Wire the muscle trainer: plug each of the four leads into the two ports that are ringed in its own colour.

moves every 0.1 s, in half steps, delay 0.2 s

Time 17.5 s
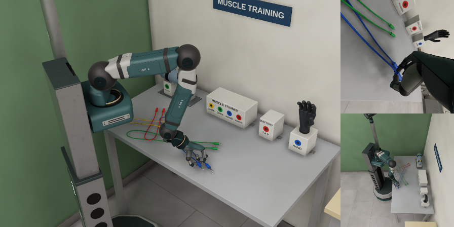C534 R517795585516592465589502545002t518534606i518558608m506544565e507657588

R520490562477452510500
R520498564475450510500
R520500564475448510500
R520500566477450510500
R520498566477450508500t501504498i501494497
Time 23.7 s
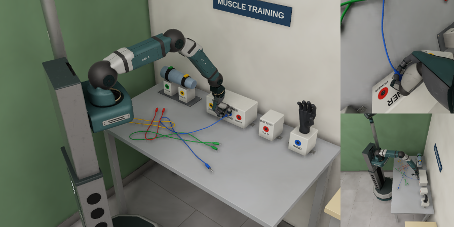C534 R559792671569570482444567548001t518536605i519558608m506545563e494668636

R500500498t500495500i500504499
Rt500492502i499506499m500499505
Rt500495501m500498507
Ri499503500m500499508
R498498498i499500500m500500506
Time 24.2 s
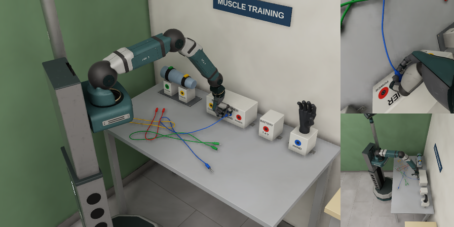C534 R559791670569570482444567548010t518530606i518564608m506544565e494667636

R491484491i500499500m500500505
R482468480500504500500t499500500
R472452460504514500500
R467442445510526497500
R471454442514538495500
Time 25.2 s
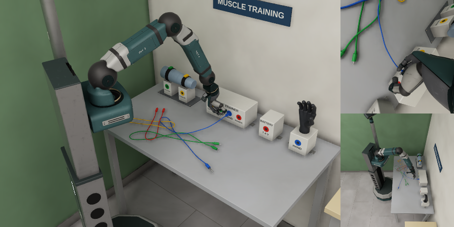C534 R550778653562571467471559575011t517528607i517565608m506543574e491645627

R488500453524548496500
R487506451526548496500
R485512451526546496500
R483518451526546498500
R482526453528546497500
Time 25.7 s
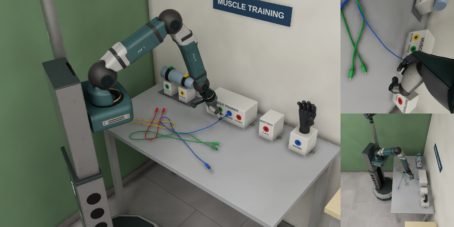C534 R546778640548578460511541591011t517528607i517565608m506543574e493641621

R482532453528546495500
R482534453528544495500
R482534453530544495500
R482532457528540495500
R484528461526534496500
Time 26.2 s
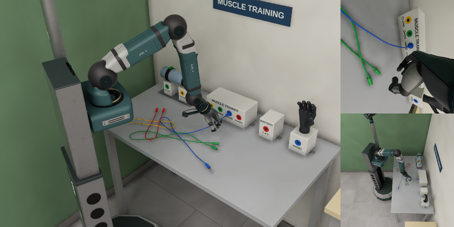C534 R541786629535586463549516586011t517528607i517565608m506543574e499648616

R489522471520526496500
R490516479514518497500
hold
hold
R502500500500500500500
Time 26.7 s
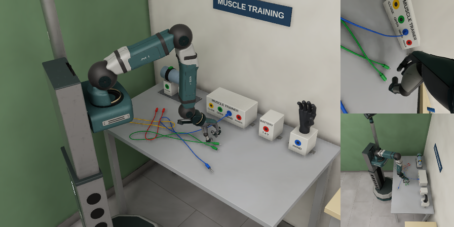C534 R537792621529591472570500572011t517528607i517565608m506543574e502654612

hold
R500502500
R500514500
R502528500
R502538498
R502540498
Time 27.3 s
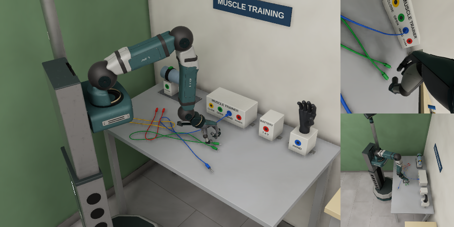C534 R537795621529591472570500572011t517528607i517565608m506543574e503657612

R500536500
R500530500
R500526500
R500522500t501505500i501495500
R500516500
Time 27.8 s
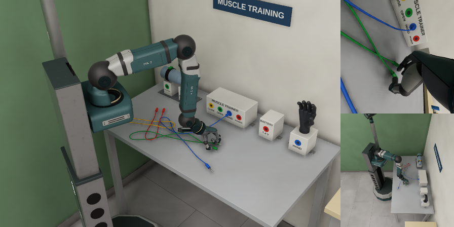C534 R538804621530591472570500572011t517528607i517565608m506543574e505666613

R498516498t500504500
R498518496t500502500i501496501
Ri501496501
Rt500502500i500496501
Rt500503500i501496501
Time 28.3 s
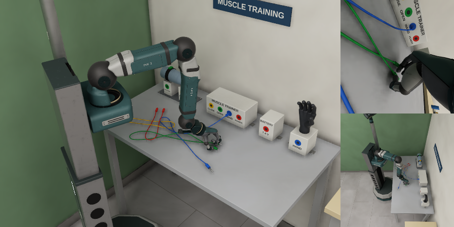C534 R538804622531591473570497571003t518533607i518560608m506543574e505667613

Rt500503500i501495500
R495518490495498507500t500503500
Rt500500499i500501500
Rt501502498i501497498
Rt501506497i501493497m500500497
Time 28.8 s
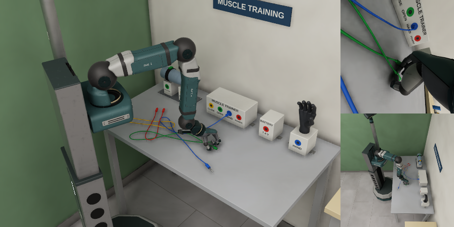C534 R537805622529591472570499571000t517535607i519558608m506543574e505668613

Rt501508496i501490496
R500502496m500500497
R500492496t501509496m500500497
R500476498m500500497
R500456498t501508496i502492496m500500497
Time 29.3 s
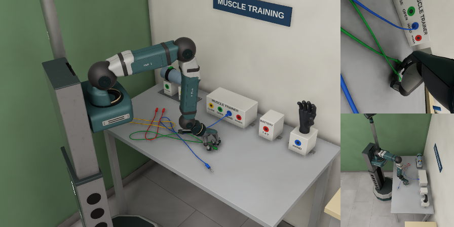C534 R537805621529591472570500571000t518535606i518557608m506543570e505667613

R498446502498496500500t500504497i501495497m500500497
R497442516490486501500t501503498i501496498m500500497
R497448530480472504500t500503498m500500497
R496466541474462504500m500500497
R494486547472458505500m500501498
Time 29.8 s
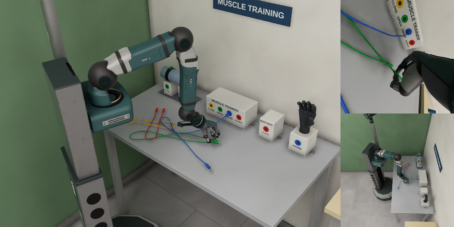C534 R537792624531590468562506578001t518534606i519557608m506543566e501653614

R494496547472456505500
R492498549472454505500
R490498549472454505500
R492498549474454504500
R492498549474454504500
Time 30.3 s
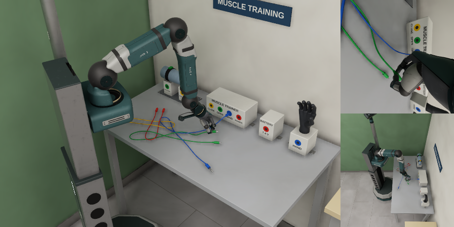C534 R536789636542582461526530592001t518535606i519557608m506544564e496649623

R492498549474454504500t501504498i501496497m500501499
R490498547476452504500t501505498i501495497
R490498547476452504500t501504498
R492496547478452504500t500505498
R492496547478452504500t501506498i501494497
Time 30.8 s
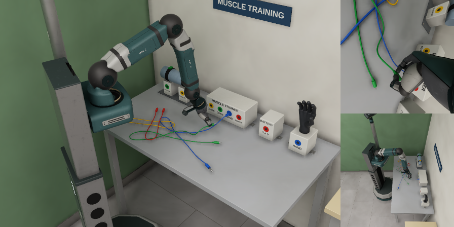C534 R535789648556575465486551585001t518534606i519557608m506545563e492648630

R492498547478452504500t501507497i501493496
R492498549480454504500t501508496i501492495
R501500552482456506500t501509496i502491495
R511506555484460505500i502491495
R525512558490472503500t501510496i502490495
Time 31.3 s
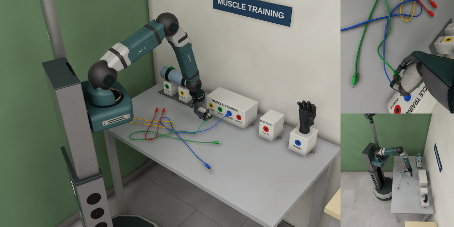C534 R534788661566572477452563560001t518535606i519557608m506545563e488650637

R533518555496484502500i500490494
R534516547
R527512534500498500500
R514506517t501508496i502492495
Rt500505498i501494497
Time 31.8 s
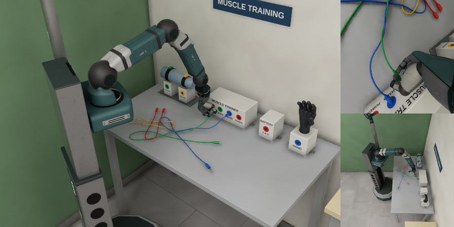C534 R542792674567572483443565549001t518535607i518556608m506545563e488660641

R500500500t500504498i501495497
hold
hold
hold
hold
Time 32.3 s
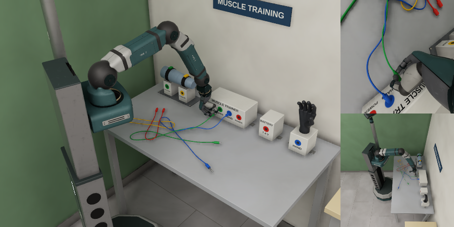C534 R542792675568572483443565549001t518534607i519556608m506545563e488660641

hold
R507500507500502502500
R511498515498504504500
R514500519
R514500517500502502500
R511500513
R509498509
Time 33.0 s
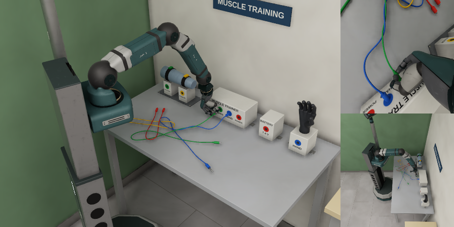C534 R544792677566573481442565550001t518534607i519556608m506545563e488663642

R507500509
R509498509500500500500
Rt500505498
R504498504t499506497i501494496
Rt499507497i501493496
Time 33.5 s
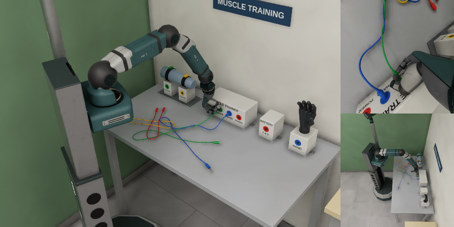C534 R546792680565573481442565550001t519535607i519557608m506545563e488665642

Rt500508497i502492495
Rt500511495i503489493m500500501
R507498505t501518490i504483488
R509498507t501522486i502480484
R509500509i498481486
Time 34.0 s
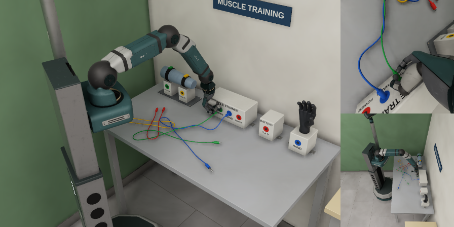C534 R547792680566573481443565550001t520535607i524555607m506545563e489665642

R511498513i503480485m500500499
R513494515i504479484
R518494516
R518494518
R516494517
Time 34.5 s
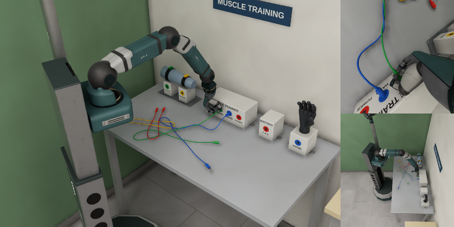C534 R548792681565573481442564550000t520536606i519556608m506545563e489667643

R516494517
hold
hold
R511494509
R506494503
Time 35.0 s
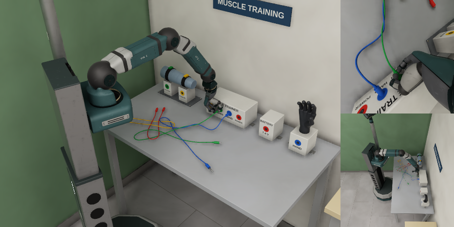C534 R548792682565574481442564550000t521536606i519556608m506545563e489668643

R502494500
R498494496502502500500
R498496496
R498496498
Rt503521486
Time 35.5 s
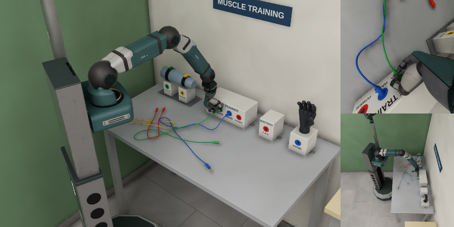C534 R548792681565573481443564550000t519537606i519557609m506545563e489666643

R498496500500500500500
Rt502517490i504483488
R500498500t500506497i501494497
R500498502t500499500i500501500
R500498500t500496501i500503500
Rt500494501i500504500
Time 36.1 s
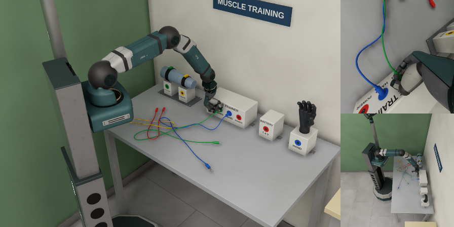C534 R548791681565573481443564550000t518536606i518558609m506545563e489667643

Rt499490501i499508498m500499505
Rt499495500i499508498m500498507
Ri499504499m500499508
Rm500500507
R498498498i500498500m500500505
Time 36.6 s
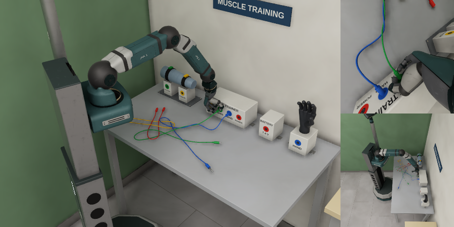C534 R548791681565573481443564551012t518528607i517567607m506543569e489666643

R489482489
R482464476502504500500i500499500
R475448448504514500500
R475444424508526497500
R484458409512540497500
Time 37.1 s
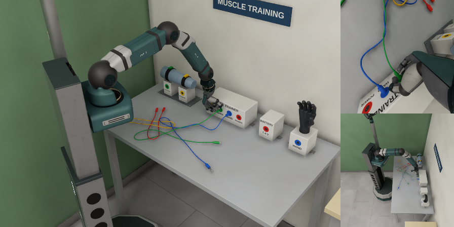C534 R545785676565573479445564554011t517528607i517565608m506543574e488657640

R493476404516550497500
R501486405518554496500
R506488407518554496500
R504490407518554496500
R503490405518554496500
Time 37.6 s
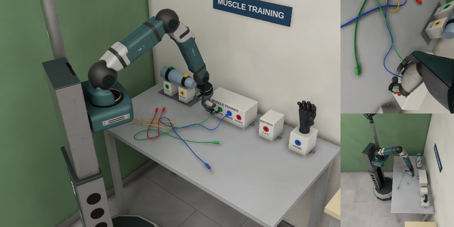C534 R542778652555575463477556579011t517528607i517565608m506543574e489642628

R502494407520554494500
R498498410520552494500
R492506410520552494500
R486512413522552494500
R482518415522552494500
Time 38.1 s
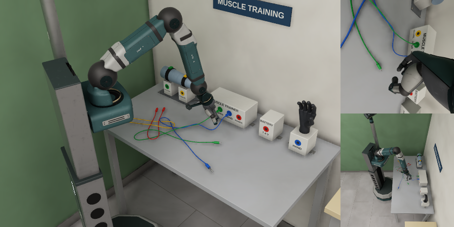C534 R540777628538581455521540589011t517528607i517565608m506543574e493638616

R478524418522552494500
R474528418523550492500
R472532418523550492500
R473532420523550492500
R471532422523550490500
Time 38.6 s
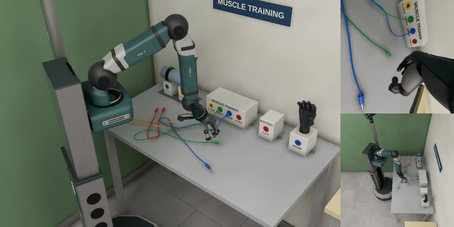C534 R533784607522588458563520575011t517528607i517565608m506543574e499642604

R473528426521546490500
R476526432519542490500
R481520448515532493500
R487514465510522495500
R494506482
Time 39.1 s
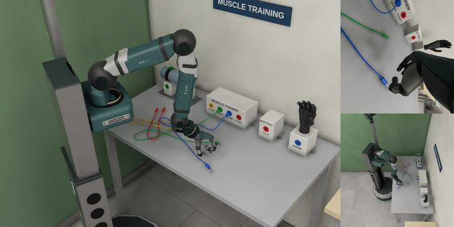C534 R526791591515594468588502547011t517528607i517565608m506543574e505652591

hold
R500500498500500500500
hold
R500502500
R502514500
R504528502
R506538501
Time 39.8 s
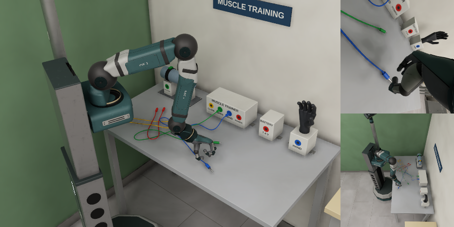C534 R526792588514594469590500543011t517528607i517565608m506543574e506655589

R504540502
R504536502
R502530502
R500526502
R500522502t500505500i500495500
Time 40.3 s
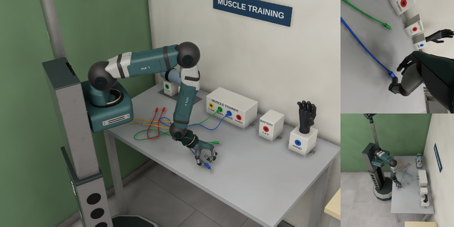C534 R527802589514594469590500543011t517528607i517565608m506543574e508664589

R500514500
R500508500i501495500
Ri500495501
R498506500
Rt500497499i500500501
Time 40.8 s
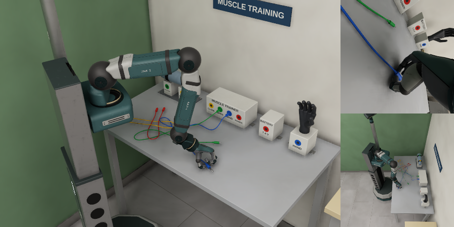C534 R527806589515594469590500543004t517533606i518561607m506543574e509668590

Rt501501498i501498498m500500499
Rt501506497i501495497m500500497
Rt501509496i501492496
Rt501507497m500500497
Rt501507497i502491497m500500497
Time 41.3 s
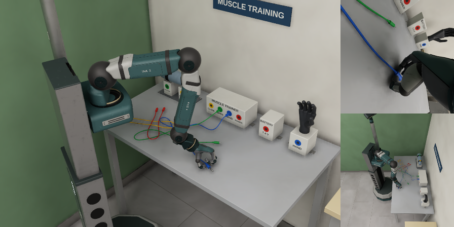C534 R527806589515594470590500543002t518534605i519558606m507543572e509668590

R498500498t501510496i502489495m500500497
R498488498t501511495i503488494m500500497
R498470498m500500497
R500448498t500510496i500489495m500500497
R502436502496494500500t501505499i494494498m500500497
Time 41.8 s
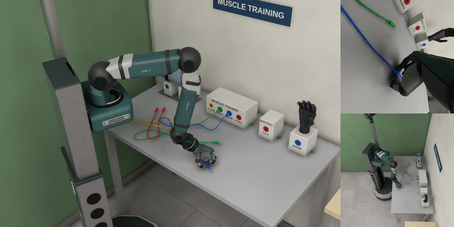C534 R527804589515594469590500543000t518535605i524557607m507544568e508665590

R509440511486478503500t503504499i494495498m500500497
R516454521476464506500m500501498
R520474526470456507500
R521488528470452507500m500501499
R521494528470452507500
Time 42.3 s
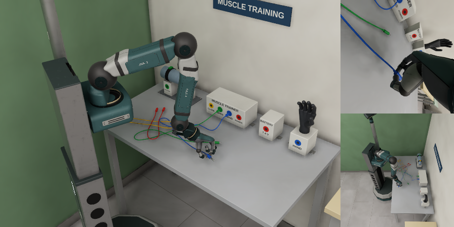C534 R529790591518590461581508558002t518534606i519558608m507544563e504650593

R520496526470452507500
R518496526470452507500
R519496528470452507500t500506497i501493495
R520494526472450507500t500505498i501493496
R520494526472450505500t500506497i501493495
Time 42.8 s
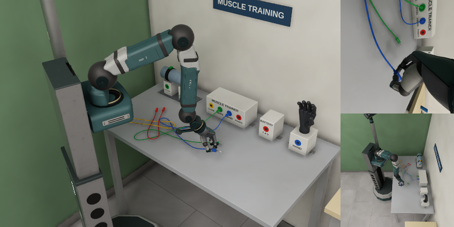C534 R535788598533579449548532581002t518534606i519558608m507545563e502647600

R520494526472450505500t501508497i502491495
R518496526474450504500t501509496i502490494
R520496524474450504500t501510496
R518496524474450506500t501509496
R520494524476450506500t501510495i503489493
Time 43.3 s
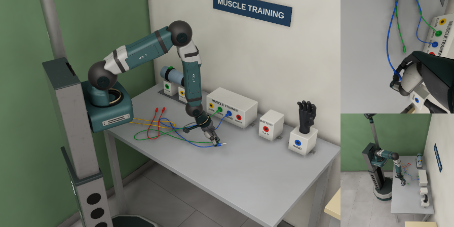C534 R541787604554568450508555583002t518534606i518558608m507545563e501646605

R520494524476450504500t501512494i503487492
R522494524476448504500t501513494
R522494522476448504500t502512495
R522494522478448506500
R522492522478448506500
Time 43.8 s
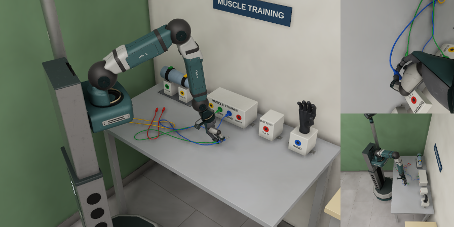C534 R548785611571561465470571563002t518534606i518557608m507545563e500646608

R522492520480450504500t501508496i502491494
R520494518484456503500t500506497i501492495
R515496513488468503500t500504498i501494496
R509498507492480503500
hold
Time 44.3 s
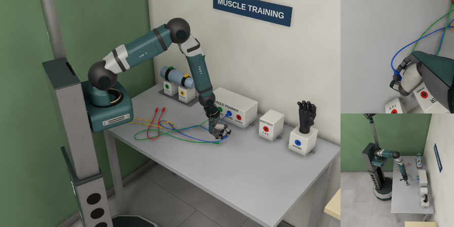C534 R553783617579560487446578532002t518534606i518557608m507545563e500646610

R500500502
R500500500500500500500
hold
hold
B500500499
B500500492
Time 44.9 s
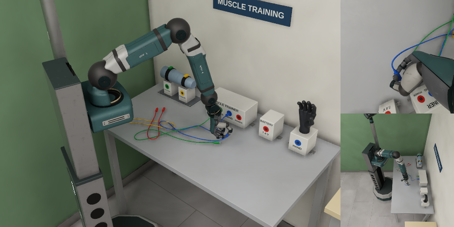C534 R554783618579561491443578526002t518534606i518558607m507545563e500646610

B500500480
B500500466
B500500455
R500500498 B500500446
B500500438
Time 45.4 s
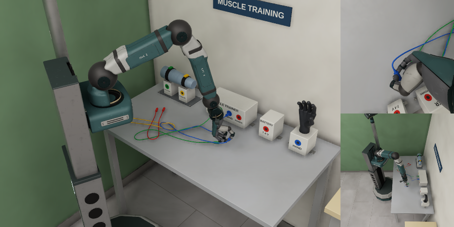C534 R557783605578561484446578531002t518534606i518558607m507545563e502646602

R500500498 B500500430
B500500424
B500500421
B500500419
B500500419
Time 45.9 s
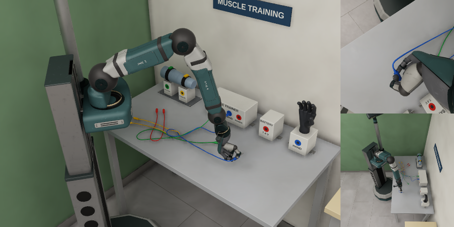C534 R558783567571561465455578544002t518534606i518558607m507545563e504646578

R500500498 B500500421
B500500426
B501500431
B501500438
B500500447
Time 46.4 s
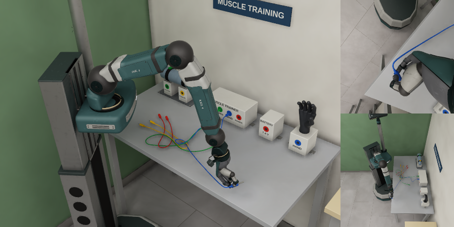C534 R549783527559561446469578555002t518534606i518558607m507545563e500646552

R500498502 B500500457
R500498502 B500500468
B500500481
Rt499504499i502493496 B501500494
R500500502 B506500508
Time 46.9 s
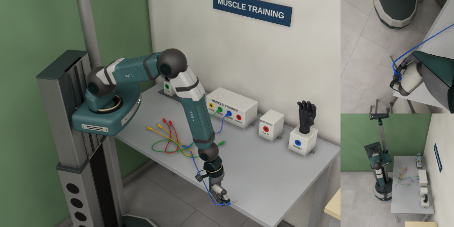C534 R540783508550561439477578558002t518534606i518558607m507545563e495646540

B515500523
R504500502 B524501539
R504502502 B533502552
B540502561
B545503567
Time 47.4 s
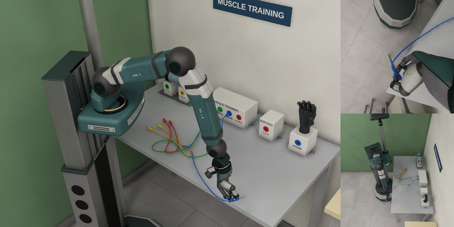C534 R556783520557561444472578556003t517534607i520557607m507545563e508646547

R502500500 B547503573
B548503575
B546503571
B542503566
B536502556
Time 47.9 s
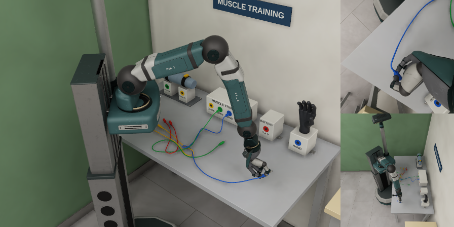C534 R591783555569561461458578547003t517534607i520557607m507545563e537646569

B528502543
B519501528
R498498498 B509501514
R498498496
hold
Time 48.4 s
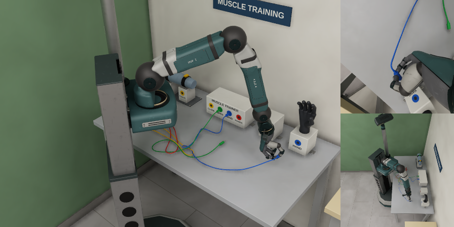C534 R605783577574561470452578540003t517534607i520557607m507545563e550646584

hold
hold
hold
hold
hold
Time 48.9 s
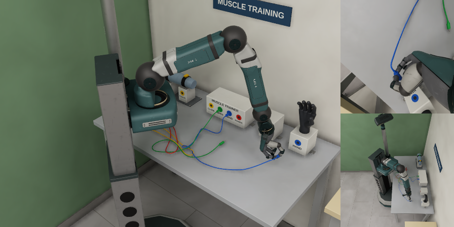C534 R605783577574561471452578540003t517534607i520557607m507545563e550646584

Rt501505498i500493496
R498500498
R491496487t501504498i500494496
R483492473498500498500
R474490460498502496500
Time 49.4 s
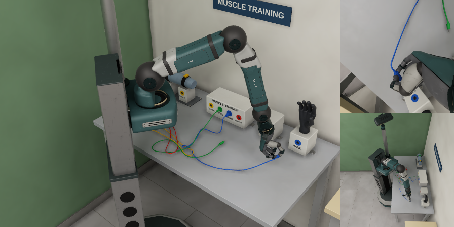C534 R604783577574561470452578540003t518533607i518557607m507545563e550645583

R476492458i501495497
R501502486
R524514516502502502500t500503499
R529516527
R522510524502500502500
